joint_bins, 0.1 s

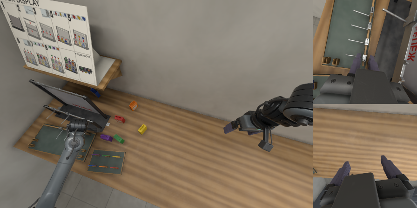R joints -34 127 24 125 -60 16 148, 391 -349 306, 0 0 -100, 0 -100 0, 94. L joints -11 29 0 107 13 -94 75, 388 489 83, 6 46 -88, 99 -13 0, 26. Torso joints 512. Head 4 62. Camera 224 4 826, 47 3 -88, 7 -100 0

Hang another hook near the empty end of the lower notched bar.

128 128 128 128 128 128 128 255 129 128 125 124 129 132 130 71 128 128 128
